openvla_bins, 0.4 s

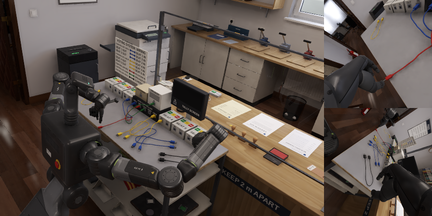R 194 216 1422, 17 72 67, -67 -42 61, 20, tips 15 22 125, 15 71 126, 7 44 75, -10 40 66, -21 39 60. L -413 77 1845, -9 87 49, 54 45 -71, 15, tips 15 -26 125, 15 -68 125, 6 -43 74, -10 -40 66, -21 -39 59. Base. Camera 1941, 9 -87 -49

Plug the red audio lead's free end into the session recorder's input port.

128 128 128 128 128 128 55 128 128 128 128 128 128 128 128 128 128 128 128 128 128 128 135 140 143 128 128 128 39 128 128 128 128 128 128 128 128 128 128 128 128 128 128 128 128 128 128
